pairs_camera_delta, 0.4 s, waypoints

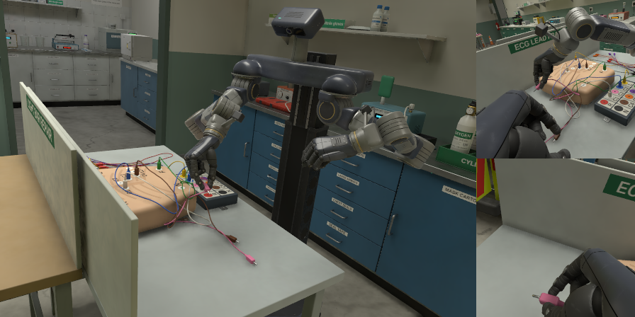R -91 71 1009, 15 99 -4, -82 11 -56, 2, tips 16 35 124, 16 58 125, 6 45 63, -10 43 56, -22 42 51. L 206 17 1033, -34 62 70, 94 23 25, 11, tips 15 -28 125, 15 -65 126, 7 -43 74, -10 -41 66, -21 -39 60. Base. Camera 590, 10 -94 -33

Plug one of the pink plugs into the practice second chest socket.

R: position x=-74 y=-80 z=+25 rotation rx=+16.2 ry=-2.1 rz=+10.8 grip=-1 thumb thumb_x=+2 thumb_y=+10 thumb_z=-3 index index_x=+2 index_y=-11 index_z=-3 middle middle_x=+0 middle_y=+0 middle_z=-1 ring ring_x=+0 ring_y=+1 ring_z=+0 little little_x=+1 little_y=-1 little_z=+1 | L: position x=-1 y=-1 z=+0 grip=-1 thumb thumb_x=+0 thumb_y=-1 thumb_z=+0 index index_x=+0 index_y=+0 index_z=+0 middle middle_x=+0 middle_y=+0 middle_z=-1 ring ring_x=+0 ring_y=+0 ring_z=+0 little little_x=-1 little_y=+0 little_z=+0 | base forward=+0 left=+0 turn_left=+0.0
